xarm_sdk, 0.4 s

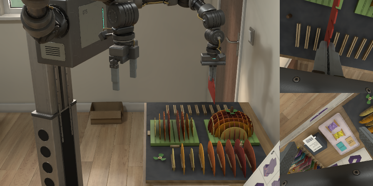R 454 -355 449, 0 0 -100, 0 100 0, 110. L 564 339 228, 0 1 -100, -92 -40 -1, 1. Base. Camera 984 -1385 888, -39 84 -39, 91 42 -2
right.set_servo_cartesian([453.9, -355.3, 448.6, -180.0, 0.0, 180.0])
right.set_gripper_position(850)
left.set_servo_cartesian([564.1, 338.9, 228.4, -179.7, 0.2, -66.5])
left.set_gripper_position(9)
base.move(0.0, 0.0, 0.0)

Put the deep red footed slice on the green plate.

right.set_servo_cartesian([453.9, -355.4, 448.3, -180.0, 0.0, 180.0])
left.set_servo_cartesian([519.1, 247.2, 228.1, -180.0, 0.1, -66.6])
left.set_gripper_position(1)
